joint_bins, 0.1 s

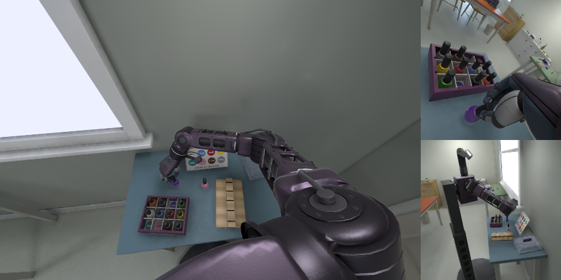R joints 46 31 -68 87 85 -62 -60, 429 -25 106, 0 0 -100, -19 98 0, 10, tips 13 28 104, 20 51 105, 5 51 105, -8 33 50, -18 33 46. Torso joints 805. Base. Camera 118 -36 718, 54 -27 -80, -46 -89 0

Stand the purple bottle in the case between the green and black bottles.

129 130 127 144 123 126 141 0 128 129 128 128 128 128 128 128 128 128 128 128 128 128 128 128 128 128 128
